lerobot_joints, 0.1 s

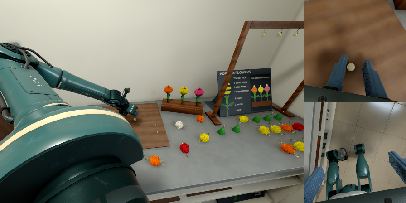R joints 144 35 -112 97 -47 97 -123, 388 -151 374, 0 0 -100, 0 -100 0, 110. L joints 43 119 -81 118 -122 22 55, 306 582 67, 53 23 -81, 42 -91 1, 28. Torso joints 348. Base. Head 55 32. Camera 81 73 497, 49 69 -54, 82 -58 0
{"right_j1.pos": 143.6, "right_j2.pos": 34.8, "right_j3.pos": -111.6, "right_j4.pos": 97.3, "right_j5.pos": -46.6, "right_j6.pos": 97.1, "right_j7.pos": -123.3, "right_grip.pos": 100, "left_j1.pos": 43.3, "left_j2.pos": 119.0, "left_j3.pos": -81.0, "left_j4.pos": 118.0, "left_j5.pos": -122.1, "left_j6.pos": 22.0, "left_j7.pos": 55.0, "left_grip.pos": 26, "t1.pos": 347.9, "forward.pos": 0.0, "left.pos": 0.0, "turn_left.pos": 0.0, "pan.pos": 54.7, "tilt.pos": 32.4}

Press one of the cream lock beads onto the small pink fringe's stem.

{"right_j1.pos": 143.5, "right_j2.pos": 34.8, "right_j3.pos": -111.6, "right_j4.pos": 97.3, "right_j5.pos": -46.6, "right_j6.pos": 97.1, "right_j7.pos": -123.3, "right_grip.pos": 100, "left_j1.pos": 44.4, "left_j2.pos": 116.7, "left_j3.pos": -83.7, "left_j4.pos": 116.2, "left_j5.pos": -124.8, "left_j6.pos": 21.3, "left_j7.pos": 56.7, "left_grip.pos": 26, "t1.pos": 347.9, "forward.pos": 0.1, "left.pos": 0.1, "turn_left.pos": 0.0, "pan.pos": 54.7, "tilt.pos": 32.4}
